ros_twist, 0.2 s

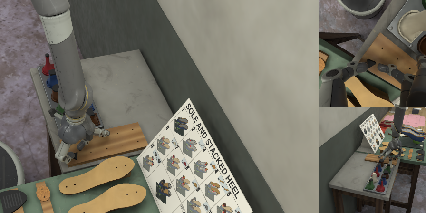R 495 -309 31, 0 0 -100, 73 68 0, 23, tips 0 -24 158, 30 118 162, 0 22 160, -30 124 158. Base. Camera 401 -1342 1437, 22 64 -74, 97 -20 12

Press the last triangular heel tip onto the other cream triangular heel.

twist: {linear: {x: 0.003, y: 0.002, z: -0.042}, angular: {x: 0.00, y: 0.00, z: 0.00}}
gripper: {position: 0.023}
thumb: {thumb_x: 0.000, thumb_y: 0.000, thumb_z: 0.000}
index: {index_x: 0.000, index_y: 0.010, index_z: -0.010}
middle: {middle_x: 0.000, middle_y: 0.000, middle_z: 0.000}
ring: {ring_x: 0.000, ring_y: 0.000, ring_z: 0.000}
cmd_vel: {linear: {x: 0.000, y: 0.000}, angular: {z: 0.00}}
